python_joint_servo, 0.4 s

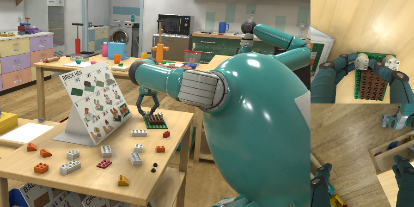R joints 129 145 -73 130 117 -107 -72, 248 -461 944, 0 1 -100, 0 100 1, 126, tips 0 -75 146, 12 74 147, -12 74 147. L joints 122 14 -77 52 -92 87 -68, 569 -117 753, 2 0 -100, -68 -74 -2, 22, tips 0 21 145, 12 -18 147, -12 -19 146. Torso joints 315. Base. Camera -402 1117 1251, 58 -77 -28, -79 -61 5
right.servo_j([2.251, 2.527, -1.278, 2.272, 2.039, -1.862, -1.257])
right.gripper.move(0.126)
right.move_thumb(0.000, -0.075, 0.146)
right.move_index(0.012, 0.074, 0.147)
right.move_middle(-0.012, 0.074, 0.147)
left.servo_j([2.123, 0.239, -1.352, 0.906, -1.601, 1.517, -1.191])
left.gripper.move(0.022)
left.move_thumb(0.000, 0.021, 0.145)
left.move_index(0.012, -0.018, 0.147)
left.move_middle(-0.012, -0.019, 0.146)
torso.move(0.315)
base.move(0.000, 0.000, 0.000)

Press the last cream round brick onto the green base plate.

right.servo_j([2.251, 2.524, -1.280, 2.270, 2.038, -1.861, -1.258])
left.servo_j([2.104, 0.226, -1.365, 0.896, -1.609, 1.502, -1.191])
left.gripper.move(0.007)
left.move_thumb(0.000, -0.001, 0.136)
left.move_index(0.012, 0.001, 0.140)
left.move_middle(-0.012, -0.002, 0.140)
